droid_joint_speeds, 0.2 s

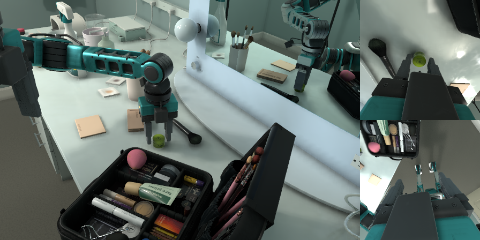R joints 115 5 -88 80 -66 98 -103, 407 45 295, 0 0 -100, 0 -100 0, 94. L joints 57 50 -51 70 66 -95 -50, 521 405 29, 0 0 -100, -89 -46 0, 45. Torso joints 117. Camera 691 -222 537, -14 81 -57, 98 20 3

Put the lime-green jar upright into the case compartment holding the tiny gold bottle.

[0.00, 0.00, 0.00, 0.00, 0.00, 0.00, 0.00, 0.00, 0.00, 0.00, 0.01, 0.00, -0.01, 0.00, 0.10, 0.80, 0.000]
